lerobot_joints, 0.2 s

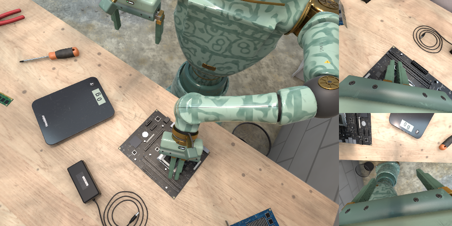R joints 128 56 -77 128 -107 136 -152, 346 -222 207, 0 0 -100, 0 -100 0, 110. L joints 113 6 -113 87 -147 85 -103, 634 10 19, 67 10 -74, 16 -99 0, 8. Torso joints 244. Camera 733 -18 642, -40 -8 -91, -35 93 8
{"right_j1.pos": 128.1, "right_j2.pos": 55.6, "right_j3.pos": -76.8, "right_j4.pos": 127.6, "right_j5.pos": -106.9, "right_j6.pos": 136.3, "right_j7.pos": -152.3, "right_grip.pos": 100, "left_j1.pos": 113.0, "left_j2.pos": 5.5, "left_j3.pos": -113.3, "left_j4.pos": 86.7, "left_j5.pos": -146.6, "left_j6.pos": 84.9, "left_j7.pos": -103.1, "left_grip.pos": 7, "t1.pos": 244.1}

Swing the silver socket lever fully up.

{"right_j1.pos": 128.2, "right_j2.pos": 55.6, "right_j3.pos": -76.9, "right_j4.pos": 127.5, "right_j5.pos": -107.0, "right_j6.pos": 136.3, "right_j7.pos": -152.4, "right_grip.pos": 100, "left_j1.pos": 112.8, "left_j2.pos": 5.5, "left_j3.pos": -113.4, "left_j4.pos": 86.5, "left_j5.pos": -146.7, "left_j6.pos": 84.8, "left_j7.pos": -103.0, "left_grip.pos": 4, "t1.pos": 243.9}
